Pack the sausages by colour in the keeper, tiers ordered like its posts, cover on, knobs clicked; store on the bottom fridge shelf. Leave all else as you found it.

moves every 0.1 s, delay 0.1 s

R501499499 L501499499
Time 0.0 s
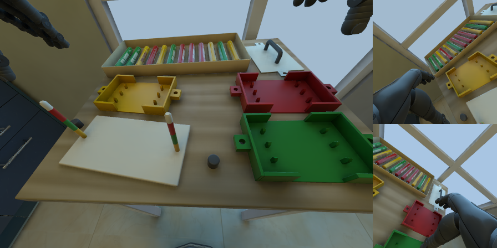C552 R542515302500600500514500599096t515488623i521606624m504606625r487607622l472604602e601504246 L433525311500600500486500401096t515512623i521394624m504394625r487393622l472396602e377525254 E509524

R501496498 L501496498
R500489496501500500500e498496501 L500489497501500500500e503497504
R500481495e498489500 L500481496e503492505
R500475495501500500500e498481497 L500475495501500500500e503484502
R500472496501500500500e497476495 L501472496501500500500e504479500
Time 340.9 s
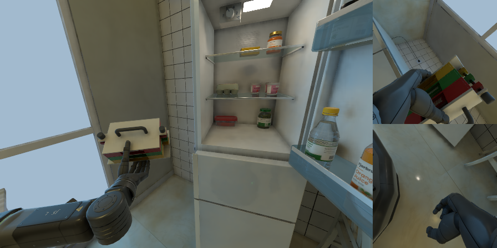C518 R588764215487591460530542586020t515523624i515571625m506543574r490540566l478539559e600634205 L451559357494442581505419442096t517503626i520387620m504393624r487392621l472395602e385573295 E519509

Ll500506503 B503498491
B503499492
Ll501504502 B503499493
Ll501503502 B502499494
B502499495
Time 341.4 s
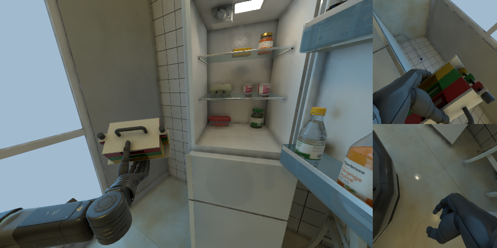C518 R588764215487591460530542586020t515523624i515571625m506543574r490540566l478539559e599634205 L451559357494442581505419442096t517504625i520387621m504393624r487392621l472396602e385573294 E519509

Ll500504502 B501499496
Ll500506503 B501499497
Ll500505503
Ll500503502
B500500499
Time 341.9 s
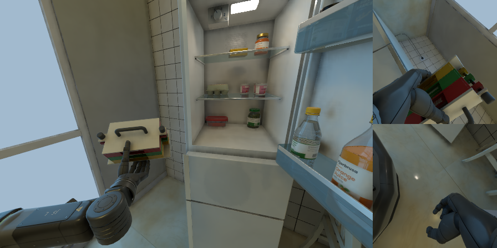C518 R588764215487591460530542586020t515523624i515571625m506543574r490540566l478539559e599634205 L451559357494442581505419442096t517504625i520387621m504393624r487392621l472395602e385573294 E519509

Ll500505503 B501500497
B502499495
B503499493
Ll501505503 B503498491
B504498489
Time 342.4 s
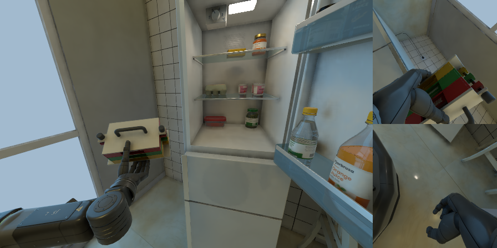C518 R588764215487591460530542586020t515523624i515571625m506543574r490540566l478539559e600634205 L451559357494442581505419442096t517504625i520387620m504393624r487392621l471396602e385573295 E519509

B505498487
B505497486
B505497485
B506497484
Li500526507 B506497483
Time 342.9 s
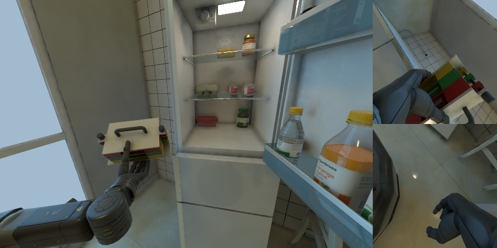C518 R588764215487591460530542586020t515523624i515571625m506543574r490540566l478539559e600634205 L451559357494442581505419442096t517504625i520387620m504393624r487392621l472396602e386573295 E519509

Lr501506501 B506497483
B506497483
Lr501505501 B505497483
Lr501504501l500505502 B505497484
B505497486
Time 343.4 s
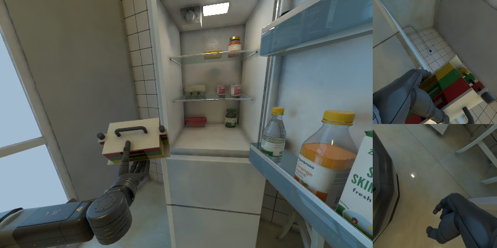C518 R588764215487591460530542586020t515523624i515571625m506543574r490540566l478539559e600634204 L451559357494442581505419442096t517504625i520388621m504393624r487393621l472396602e386573295 E519509

Ll500503502 B505497487
Ll500501501 B504498488
Ll500502501 B503499490
Ll500505503 B503499492
Lr500505501 B502499494
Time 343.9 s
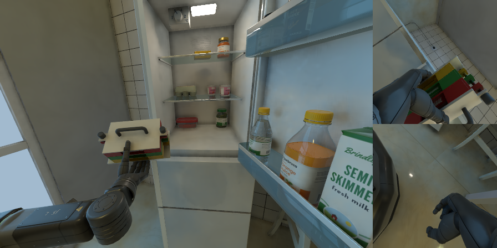C518 R588764215487591460530542586020t515523624i515571625m506543574r490540566l478539559e599634205 L451559357494442581505419442096t516504625i520388621m504393624r488392621l472394601e385573294 E519509

Lt500472502l500505503
Ll500505503 B501499497
Lr501504501l500505503 B505497487
Lt499472502 B511494470
Lr500508502l500505503 B516491454
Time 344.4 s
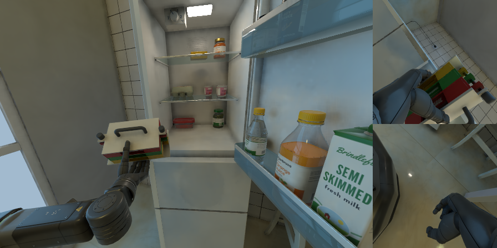C518 R589764216487591460530542586020t515523624i515571625m506543574r490540566l478539559e600634206 L451559357493442581505419442096t518503626i520387621m504393624r488393621l472396603e385573295 E519509

Lt497472502r500507502 B518490446
B518490447
B514492459
Lt497471502 B508495478
Lt497471502l501505502
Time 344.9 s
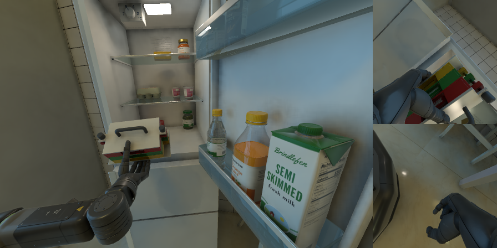C518 R588764214486591460529542586020t515523624i515571625m506543574r490540566l478539559e599634204 L452559357494442581505419442096t518504625i520388621m504393625r487393621l471396603e384573294 E519509

Li501526507
Ll501503502
Lt497471502l500501500
hold
Ll500502501
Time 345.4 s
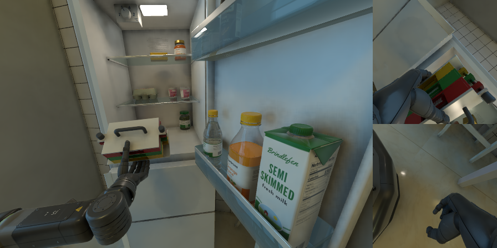C518 R589764215487591460530542586020t515523624i515571625m506543574r490540566l478539559e600634205 L451559357494442581505419442096t517504625i520388621m504393624r488393621l472395602e385573295 E519509

Ll500502501
Lr500504501
hold
L501498498500500500500
Lt499472502l500503502
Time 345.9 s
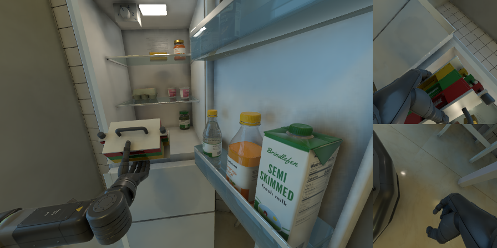C518 R588764215487591460530542586020t515523624i515571625m506543574r490540566l478539559e600634205 L451559357494442581505419442096t516504625i521388621m504393624r488392621l472395601e385573294 E519509

hold
Lt500472502
hold
hold
Lt500472502
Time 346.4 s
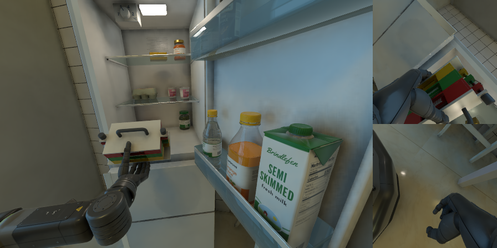C518 R588764215487591460530542586020t515523624i515571625m506543574r490540566l478539559e599634205 L451560357494444582506417444096t516503625i521388621m504393624r488392621l472394601e385573294 E519509

hold
Lt501472502i499526507
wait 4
Ll500503502
hold
Ll500504502
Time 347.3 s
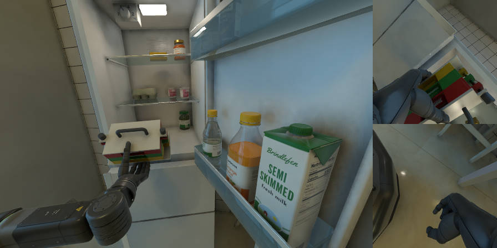C518 R588764215487591460530542586020t515523624i515571625m506543574r490540566l478539559e599634205 L451560357494444582506417444096t517503626i520387621m504393624r487392621l472395602e385573294 E519509

Ll500505503
hold
Lt499473502i500527507l500504502
Ll500505503
Lr500505501l500506503
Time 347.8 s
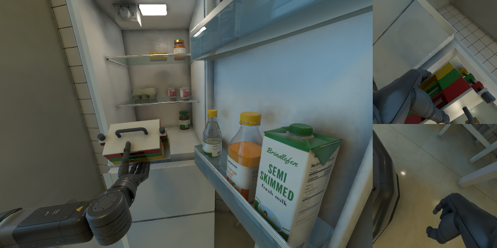C518 R588764215487591460530542586020t515523624i515571625m506543574r490540566l478539559e599634205 L451560357494444582506417444096t518503625i520387621m504393625r487393621l472396603e385573294 E519509

Ll500506503
Lt498472502r500508502l500505502
Li500526507l500502501
Lr501508502
Ll500501501
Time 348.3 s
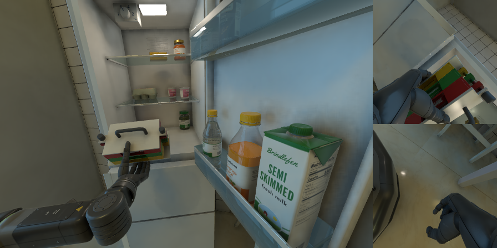C518 R588764215487591460530542586020t515523624i515571625m506543574r490540566l478539559e599634205 L451560357494444582506417444096t518504625i520388621m504393625r487393621l472396602e385573294 E519509

Lt497472502l500503502
L501495501503500500500l500504502
L503497506503500501500l500505503
L505500512503500501500
L507502518504500502500l500503502
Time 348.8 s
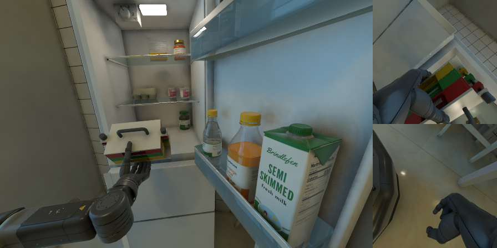C518 R588764215487591460530542586020t515523624i515571625m506543574r490540566l478539559e600634205 L452560358494443582506418444096t517504625i520388621m504393625r487393621l472396602e385573295 E519509

L508503523504501503500l501505503
L507504525502500502500
L506504525501500501500
L503503525500500500500
L502502525498500500500
